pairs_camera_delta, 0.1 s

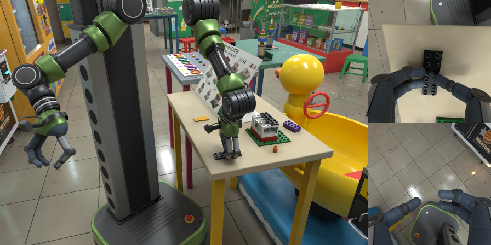R -353 119 711, -6 100 5, -95 -7 30, 30, tips 0 -24 130, 12 23 131, -12 23 131. L 150 109 934, 3 89 46, -18 -45 88, 14, tips 0 16 130, 12 -15 131, -12 -15 131. Base. Camera 542, -3 -89 -46

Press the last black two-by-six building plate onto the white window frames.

R: position x=+0 y=+0 z=+0 grip=+1 thumb thumb_x=+0 thumb_y=+0 thumb_z=+0 index index_x=+0 index_y=+0 index_z=+0 middle middle_x=+0 middle_y=+0 middle_z=+0 | L: position x=+0 y=-5 z=-2 grip=-14 thumb thumb_x=+0 thumb_y=-9 thumb_z=-5 index index_x=+0 index_y=+8 index_z=-4 middle middle_x=+0 middle_y=+6 middle_z=-3 | base forward=+0 left=+0 turn_left=+0.0
